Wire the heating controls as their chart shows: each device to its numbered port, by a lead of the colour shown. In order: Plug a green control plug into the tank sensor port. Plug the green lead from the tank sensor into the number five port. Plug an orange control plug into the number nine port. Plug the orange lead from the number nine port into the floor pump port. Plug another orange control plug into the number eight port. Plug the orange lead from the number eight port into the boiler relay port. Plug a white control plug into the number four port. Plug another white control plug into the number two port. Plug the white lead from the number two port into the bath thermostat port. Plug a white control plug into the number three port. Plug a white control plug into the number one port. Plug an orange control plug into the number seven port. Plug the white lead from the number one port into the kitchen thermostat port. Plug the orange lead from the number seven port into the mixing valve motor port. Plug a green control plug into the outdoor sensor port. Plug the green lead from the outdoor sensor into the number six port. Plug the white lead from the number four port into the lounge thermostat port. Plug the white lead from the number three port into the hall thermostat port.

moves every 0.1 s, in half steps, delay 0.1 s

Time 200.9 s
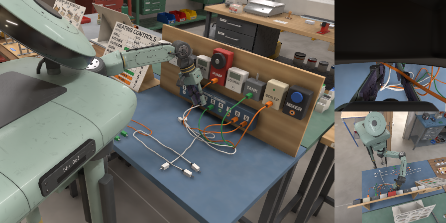C532 R546655527542591495567466434026e439614493

R462464483509494509500e473492492
R459470478510492514500e475490490
R461474478512490514500e479490491
R468480481510492512500e486498496
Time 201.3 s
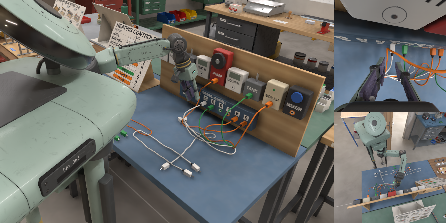C532 R538648523535594503572475435026e434611491

R478486487507494509500e494500499
R487492492e498500500
hold
R498500498500500502500
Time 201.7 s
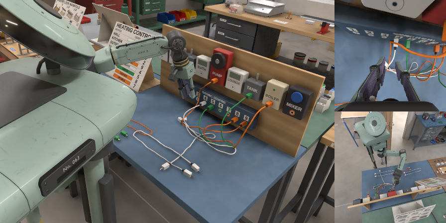C532 R533645520530595509575482437026e431611490

hold
hold
hold
R499506506
R499514510502498500500
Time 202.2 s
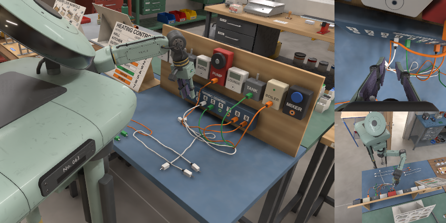C532 R533645520530595509576482437026e431611490

R495528520502486502500
R492538527503472506500e503514506
R492536525507454509500e515510508
R496532518508442513500e529504508
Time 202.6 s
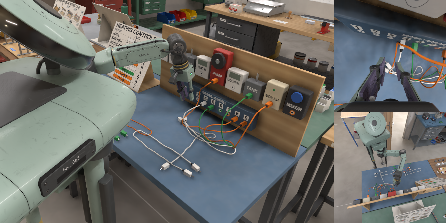C532 R532650524526596513582485445026e432612491

R496528512506436515500e541500508
R497528508504436515500
R499530504502450512500
R502532498503468508500
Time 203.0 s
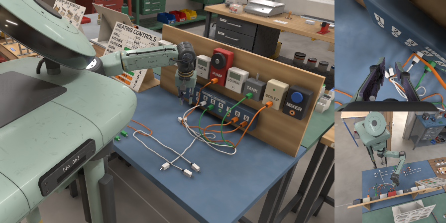C532 R531657527508597524599496486026e439613492

R503532494501484504500
R503528492
R503522494
R503516496
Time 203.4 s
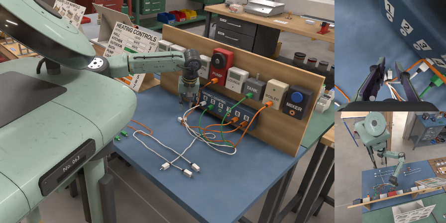C532 R532663526500597526600500501026e443613493

R502508498
hold
hold
R500500500
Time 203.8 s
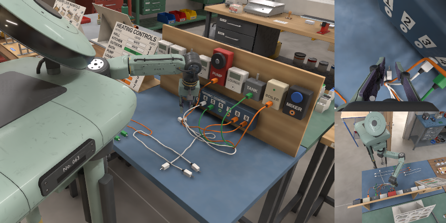C532 R532666525500597526600500501026e443614494

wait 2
R500502500
R498506500
R498510500
R498514502
R498520502e500504502
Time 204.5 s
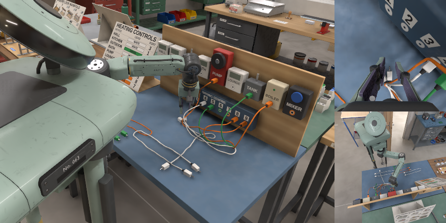C532 R532667525500597526600500501026e443615494

R500526500e500504502
R500524500
R500520498
R500510488
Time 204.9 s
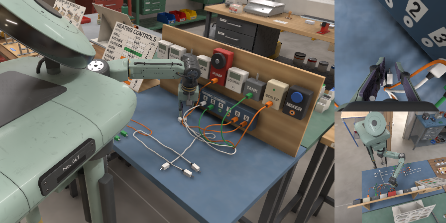C532 R532672526500597526600500501026e443616494

R499504478
R500500468
R499500464
R500500458
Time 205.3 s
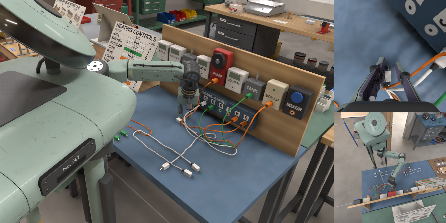C532 R532673520500597526600500501026e442617494

R502500460
R502500470e501490496
R501500480
R499500494
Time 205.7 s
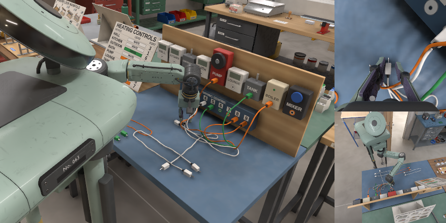C532 R532673513500596526600500501026e441616494

R499500504
R501502508
R501502508
hold
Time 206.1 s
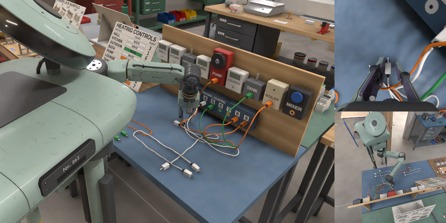C532 R532673514500597526600500501026e441615494

hold
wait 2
R500502500500500500474
hold
hold
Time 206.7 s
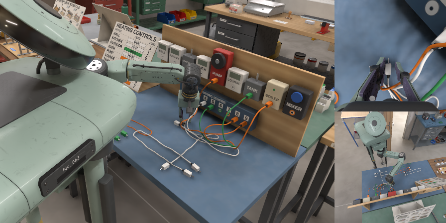C532 R532673514500597526600500501022e441616494

hold
hold
hold
hold
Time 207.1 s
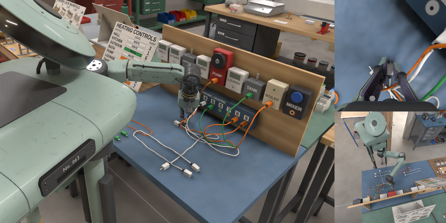C532 R532673514500597526600500501014e441616494

hold
hold
hold
R497500508500498500500
R493500519500494500500
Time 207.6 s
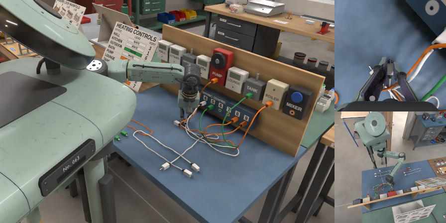C532 R532673514500597526600500501014e441616494

R485500536500488500500
R479500550500482500500
R476500553500480500500
R479498546502484500500e496498499
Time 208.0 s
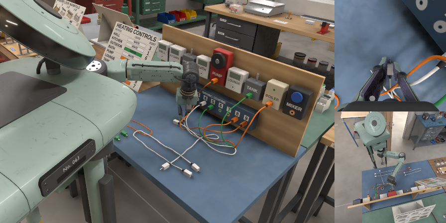C532 R529673521498597525600500509014e441617494

R485498532502488500500e498494498
R492498517500494500515
R497500506500498500510
hold
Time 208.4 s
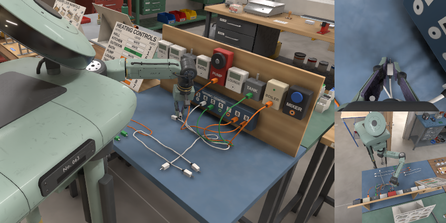C532 R526673528496597525598500518014e440616494

hold
hold
hold
R500500498
